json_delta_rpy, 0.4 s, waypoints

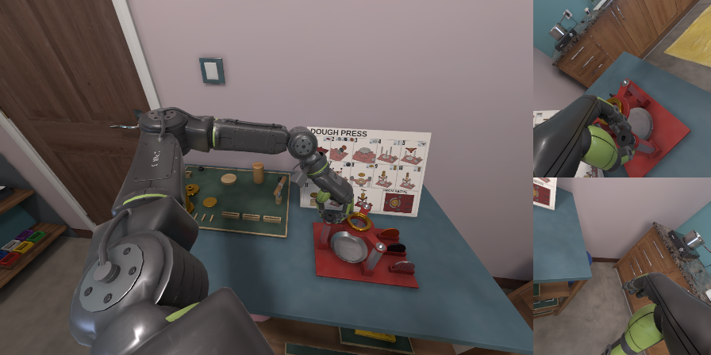R 423 -295 251, 0 0 -100, 100 0 0, 96, tips 15 -12 123, 21 106 124, 4 106 125, -13 107 122, -28 104 102. L 441 243 155, 0 0 -100, -52 85 0, 18, tips 16 -29 124, 24 -62 125, 6 -63 125, -10 -43 56, -22 -42 51. Base. Head 51 38. Camera 76 67 574, 50 61 -62, 77 -63 0

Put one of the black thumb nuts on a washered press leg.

{"right": {"position": {"x": 0.1, "y": 0.0, "z": 0.3}, "rotation": {"roll": 0.1, "pitch": 0.0, "yaw": 0.0}}, "left": {"position": {"x": -1.3, "y": 1.4, "z": -2.3}, "rotation": {"roll": 0.0, "pitch": 0.4, "yaw": -45.7}, "grip": 0.04, "thumb": {"thumb_x": 0.4, "thumb_y": -17.0, "thumb_z": -5.0}, "index": {"index_x": -1.6, "index_y": 9.2, "index_z": -2.7}, "middle": {"middle_x": -0.2, "middle_y": 6.9, "middle_z": -2.7}, "ring": {"ring_x": -0.1, "ring_y": -0.3, "ring_z": 0.0}, "little": {"little_x": 0.7, "little_y": 0.8, "little_z": 0.7}}, "base": {"forward": -0.2, "left": 0.2, "turn_left": 0.0}}
